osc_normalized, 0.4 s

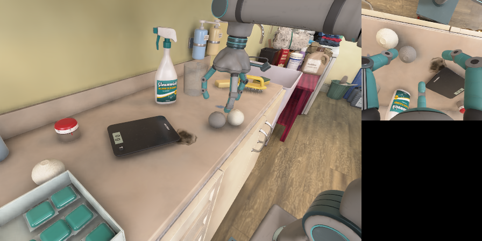R 442 -105 165, 0 2 -100, 22 98 2, 114, tips 0 -72 179, 55 32 179, -55 32 179. Camera 140 429 446, 58 -61 -55, -69 -72 7

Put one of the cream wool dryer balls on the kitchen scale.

[-0.021, -0.491, -0.181, -0.009, 0.007, -0.132, -0.02, 0.000, 0.058, -0.006, -0.088, -0.045, -0.013, 0.088, -0.045, -0.012]
